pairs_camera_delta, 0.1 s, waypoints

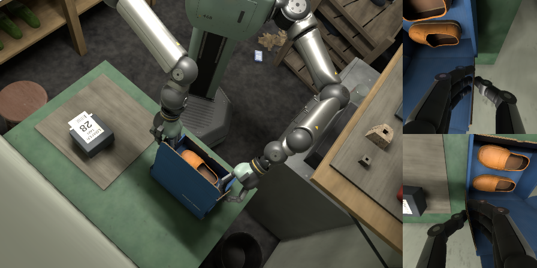R -128 30 1037, -23 59 77, 86 50 -12, 0, tips 0 -10 144, 23 4 145, 0 7 146, -23 9 146. L 72 207 1053, -70 63 34, 60 78 -21, 0, tips 0 16 144, 23 0 145, 0 -2 146, -23 -2 146. Base. Camera 1197, 17 -40 -90

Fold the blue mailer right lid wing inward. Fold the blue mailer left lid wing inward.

R: position x=+10 y=-1 z=+6 rotation rx=-7.4 ry=+3.6 rz=+3.7 thumb thumb_x=+0 thumb_y=+8 thumb_z=-4 index index_x=+0 index_y=-1 index_z=+0 middle middle_x=+0 middle_y=-3 middle_z=-2 ring ring_x=+0 ring_y=-6 ring_z=-3 | L: position x=-2 y=-7 z=+10 rotation rx=+1.6 ry=-6.2 rz=+1.4 thumb thumb_x=+0 thumb_y=-6 thumb_z=-2 index index_x=+0 index_y=+1 index_z=-1 middle middle_x=+0 middle_y=+3 middle_z=-1 ring ring_x=+0 ring_y=+3 ring_z=-1 | base forward=+0 left=+0 turn_left=+0.0
